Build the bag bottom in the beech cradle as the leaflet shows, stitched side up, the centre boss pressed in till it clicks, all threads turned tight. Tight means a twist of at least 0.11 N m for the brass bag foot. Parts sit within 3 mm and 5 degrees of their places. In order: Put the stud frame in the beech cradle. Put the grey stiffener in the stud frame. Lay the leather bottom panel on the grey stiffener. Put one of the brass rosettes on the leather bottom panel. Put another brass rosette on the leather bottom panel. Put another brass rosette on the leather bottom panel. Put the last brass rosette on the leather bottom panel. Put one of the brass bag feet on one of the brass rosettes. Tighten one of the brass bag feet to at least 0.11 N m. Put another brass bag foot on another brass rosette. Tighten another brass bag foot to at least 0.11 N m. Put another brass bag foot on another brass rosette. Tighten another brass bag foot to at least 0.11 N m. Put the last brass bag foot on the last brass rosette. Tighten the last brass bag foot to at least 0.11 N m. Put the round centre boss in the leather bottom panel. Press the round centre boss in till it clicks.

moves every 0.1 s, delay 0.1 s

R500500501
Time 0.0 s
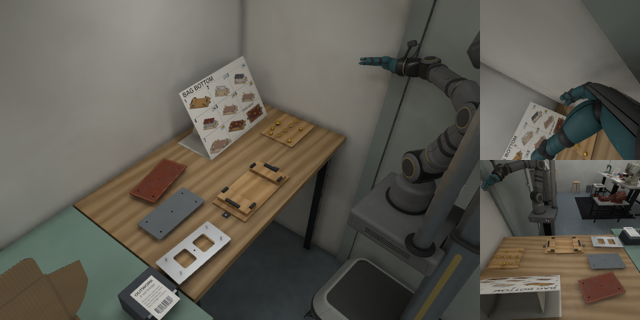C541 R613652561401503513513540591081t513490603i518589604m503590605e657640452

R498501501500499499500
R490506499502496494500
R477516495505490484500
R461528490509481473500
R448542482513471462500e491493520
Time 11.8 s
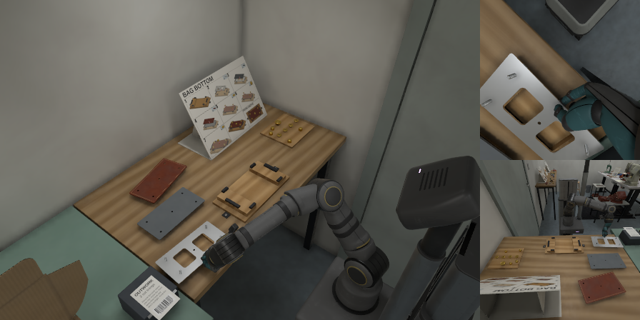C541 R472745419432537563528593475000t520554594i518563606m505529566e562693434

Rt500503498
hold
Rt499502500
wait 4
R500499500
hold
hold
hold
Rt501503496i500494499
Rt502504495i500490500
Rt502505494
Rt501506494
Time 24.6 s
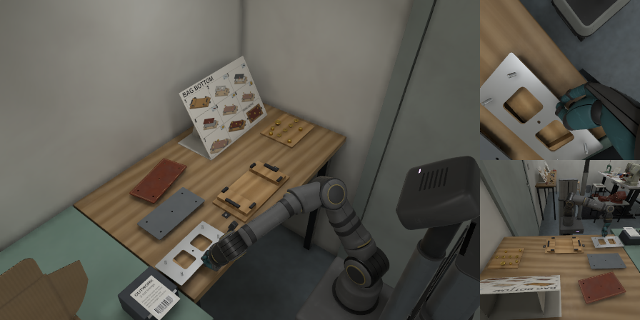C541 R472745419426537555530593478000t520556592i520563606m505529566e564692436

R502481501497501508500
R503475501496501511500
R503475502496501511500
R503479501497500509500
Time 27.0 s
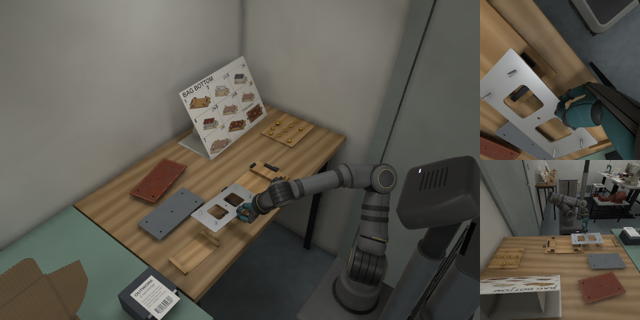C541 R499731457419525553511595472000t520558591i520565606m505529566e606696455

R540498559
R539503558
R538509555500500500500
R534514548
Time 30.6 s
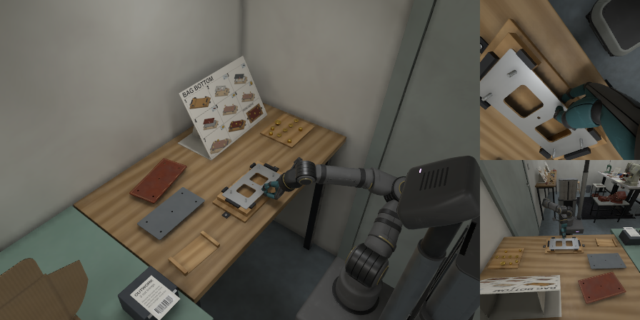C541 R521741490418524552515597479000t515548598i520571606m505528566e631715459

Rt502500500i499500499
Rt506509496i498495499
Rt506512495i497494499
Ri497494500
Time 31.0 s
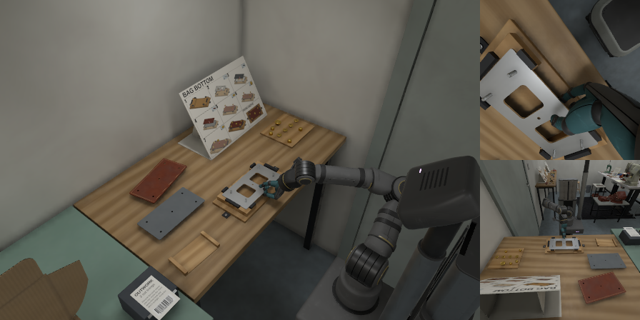C541 R521741490418525552516596479000t515542601i519570605m505529566e630715459

R500499500t502506497i499499500
Rt502505498i500502501
Rt502504498i501504500
Rt501503498
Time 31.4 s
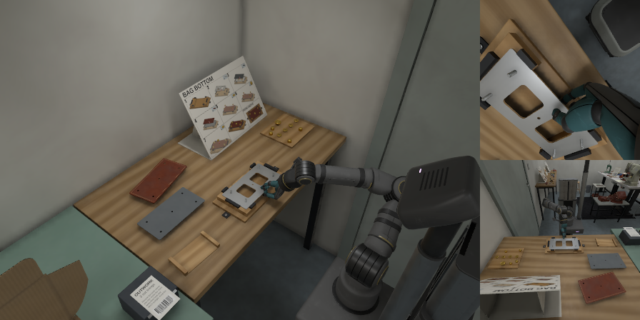C541 R521741490418525552516596479000t519548598i517569606m505529566e630715459

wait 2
R504500497t500501499
R508500493e509505497
R514500489
R516497487
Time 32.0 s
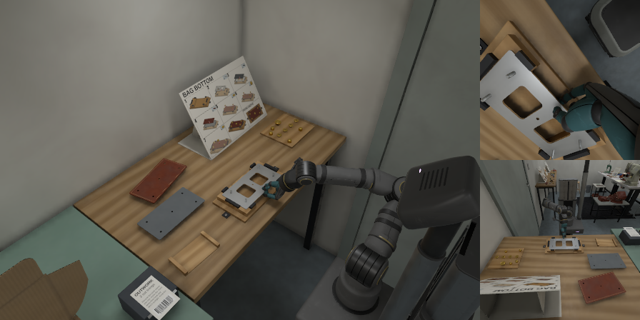C541 R522741489418525552516596479000t519550596i518571605m505529566e631715459

R515488488500500499500
R511476490
R505466492500501498500t500501500
R498461491500501497500
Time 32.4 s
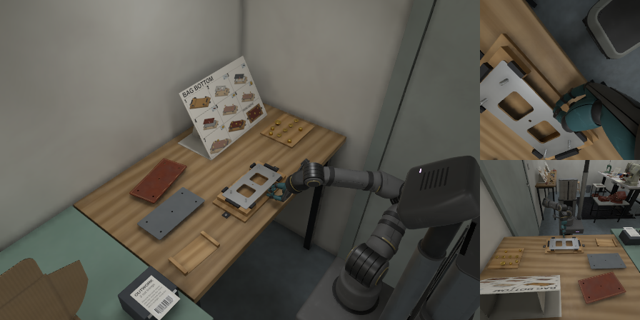C541 R527738485418525552516596479000t519550596i518571605m505529566e636716456

R484468488500501497500
R470479484499501497500
R454490480500501497500
R444498477500501497500
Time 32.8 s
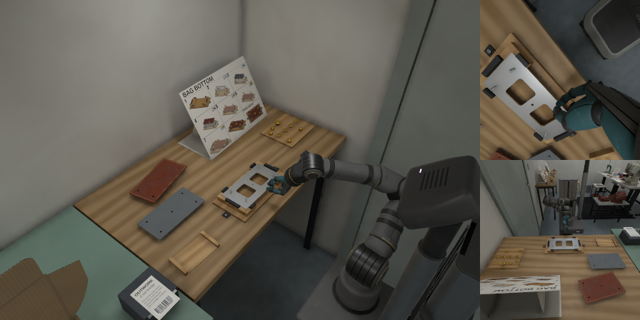C541 R524728482420528553519596479000t519551596i518571605m505529566e630710456

R438502475500501497500
R436503475500501497500
R436503474500501497500
R435503474500501497500
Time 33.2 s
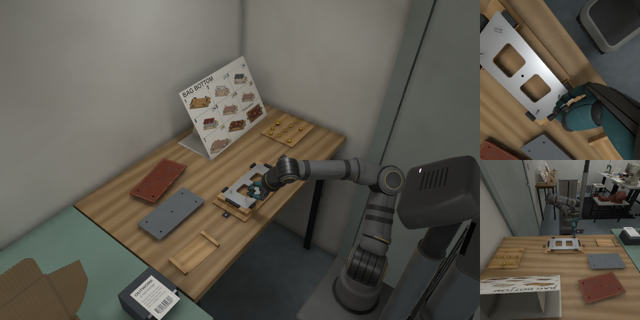C541 R505728474422531554523595478000t519550596i518571605m505529566e611699457

R435504474500501497500e431491490
R436506474500501497500e430499489
R437511473500501497500e431507488
R440516472500501497500e433512486
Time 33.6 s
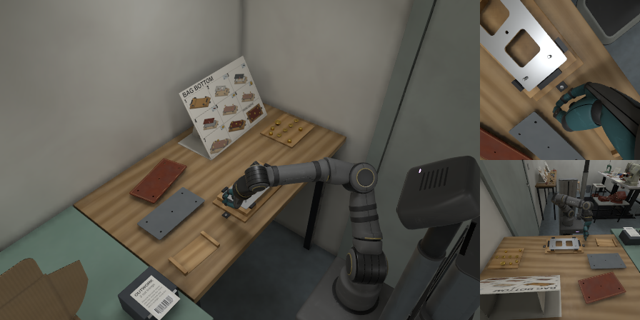C541 R487729467424534555525594477000t519550596i518571605m505529566e588695454

R445522473e438517486
R453526475501501498500e446519486
R464524480501501498500
R476518486
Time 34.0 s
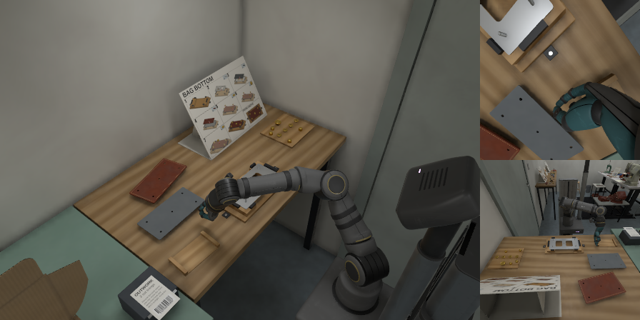C541 R465735457426537556528593477000t519550596i518571605m505529566e567699449

R487511493500500499500
hold
hold
hold
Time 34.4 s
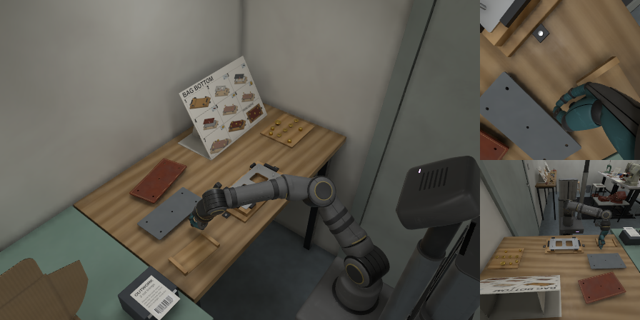C541 R459739453427538557530593477000t519550596i518571605m505529566e560703446

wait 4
R501499501
hold
hold
hold
R497503502
R494507505
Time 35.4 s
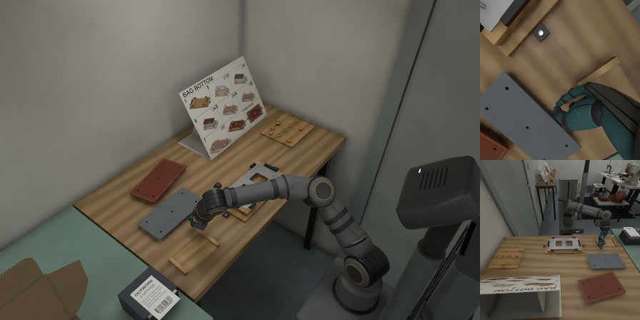C541 R459739453426538556530593477000t519550596i518571605m505529566e560703447

R488513509
R484515513
R482513514
R483507514
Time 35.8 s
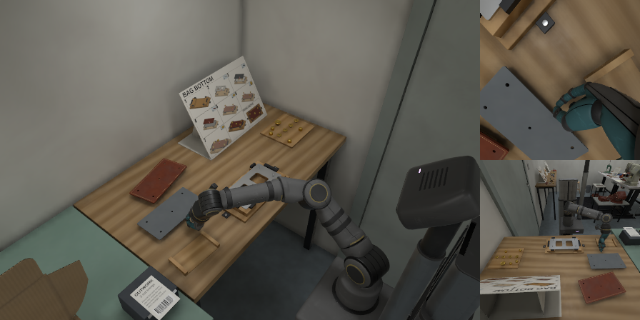C541 R455743456427538556530593477000t519550596i518571605m505529566e557705446

R485503511
R489501509
R493500506
hold
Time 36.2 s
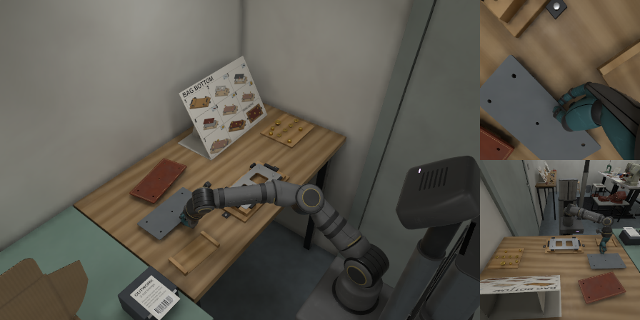C541 R450745459426538556530593477000t519550596i518571605m505529566e553709445

hold
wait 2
Rt501506495i500493500
Ri501496501
Ri502490499
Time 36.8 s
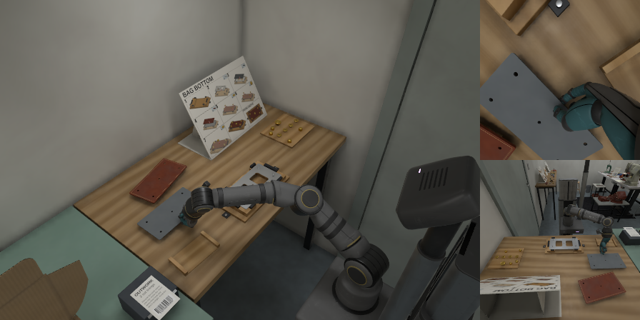C541 R450745460426538556530593477000t520553595i518568605m505529566e552710445

Ri502490499
Ri502490499
Rt499502499i501490498
Rt500505497i501490498
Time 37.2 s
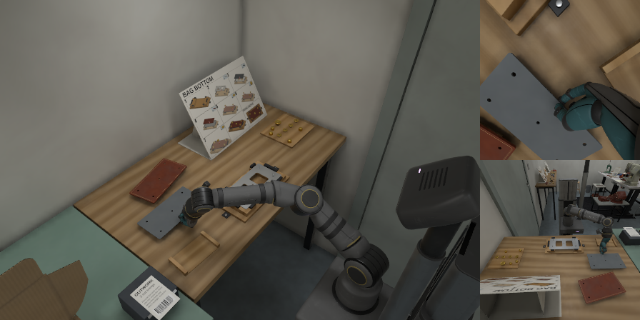C541 R450745460426538556530593477000t521554593i521562605m505529566e552710445

Rt500507495i500490498
Rt501508495
hold
Rt500507495
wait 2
R500495501499500502500
R501489501498500504500
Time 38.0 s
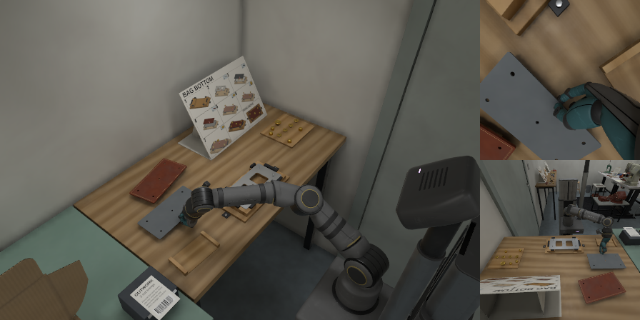C541 R450745460426538556530593477000t522554593i523562605m505529566e552710445

R502480501497500508500
R503475501495500510500
R503475501495500510500
R503480501496500508500
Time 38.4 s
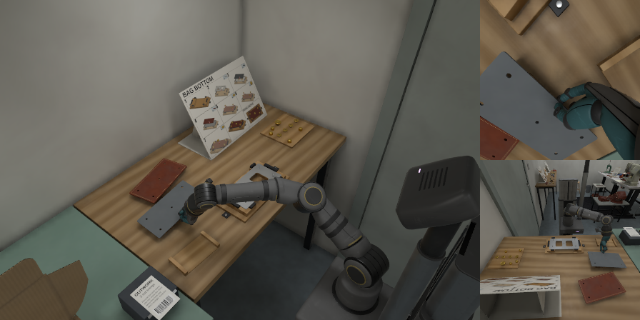C541 R450740460424534555523594474000t522555593i523562605m505529566e555708446

R502487501
Re503501504
hold
hold
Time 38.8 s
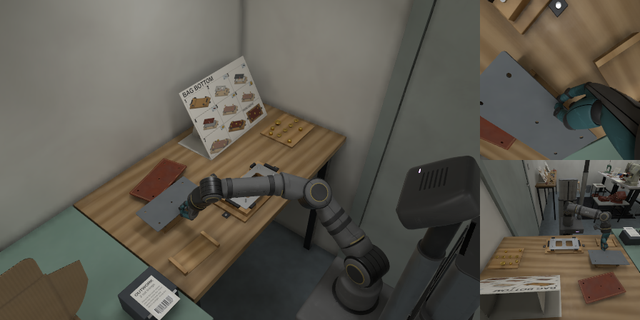C541 R451735460422531554517594471000t521555593i523562605m505529566e558706447

hold
hold
R504497503499500500500
R510495505498500500500
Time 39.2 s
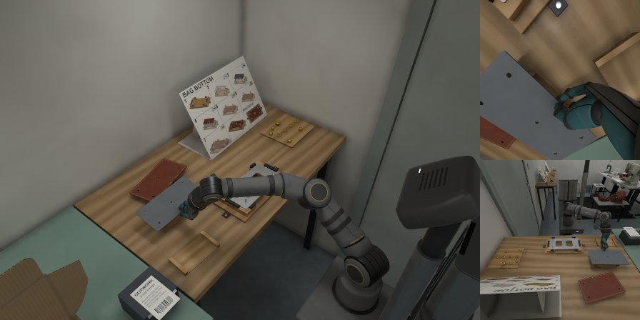C541 R451735460422531554517594471000t521555593i523562605m505529566e558706448

R521491510496500499500
R531489514495500498500
R544487520495500497500
R554487524495500497500
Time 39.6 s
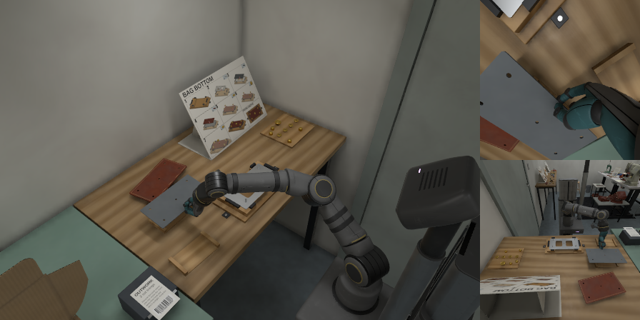C541 R456733462422533553518593468000t521555593i523562605m505529566e563704451

R562489527e558487519
R565491529497499498500
R567493529498499498500
R567494529498499498500
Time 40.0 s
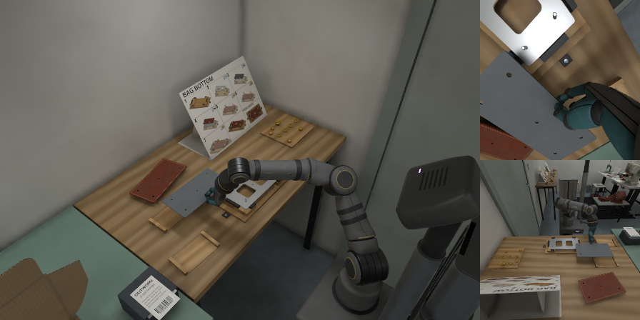C541 R474729471423537551520591464000t521555593i523562605m505529566e580700457

R568495529
R567496529498500498500e559508505
R566501529498500498500
R563508528498499497500
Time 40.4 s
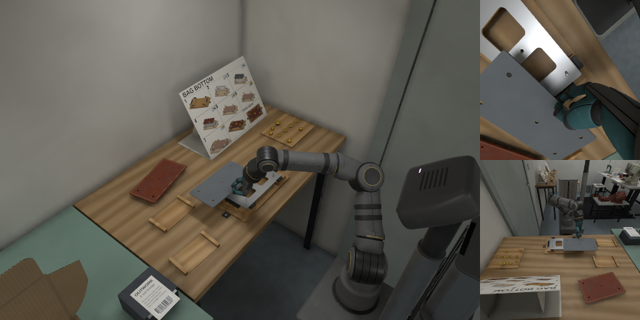C541 R496728480423540550522590462000t521555593i523562605m505529566e601700459

R556514525
R546517520
R533516514
R521512509
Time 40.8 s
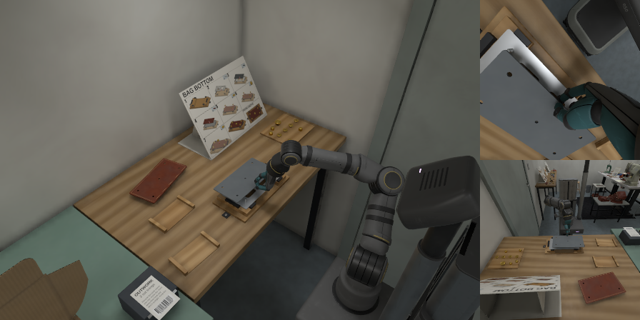C541 R515731488423542549524589461000t521555593i523562605m505529566e618705460

R511507505
hold
R501501501499500499500
hold
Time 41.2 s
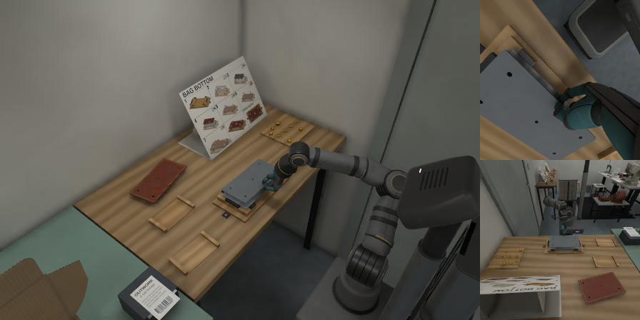C541 R521734490424542549524589461000t521555593i523562605m505529566e622708459

hold
R500500501
hold
R500501501
R500502500501499500500
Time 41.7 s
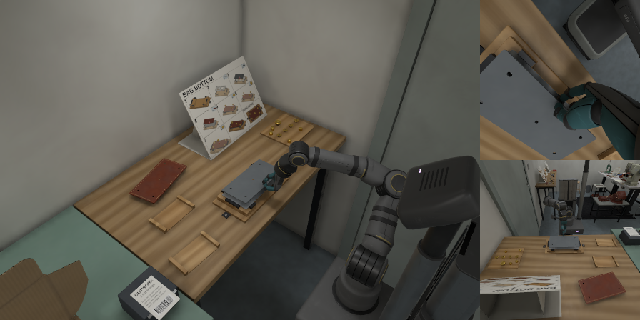C541 R521735490424543548525588460000t521555593i523562605m505529566e622708459

R500504500
R500506500
R500507500
R500507500
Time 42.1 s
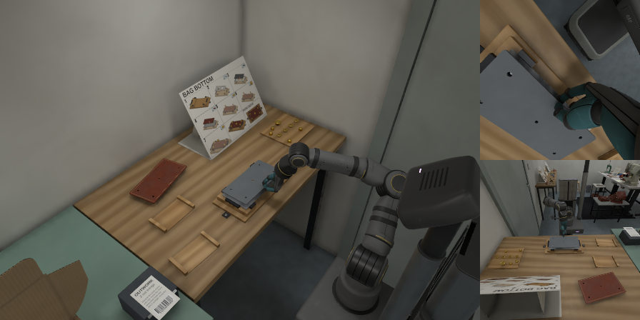C541 R521736490423543548525589461000t521555593i523562605m505529566e623708459

R500506500
R500505500
hold
hold
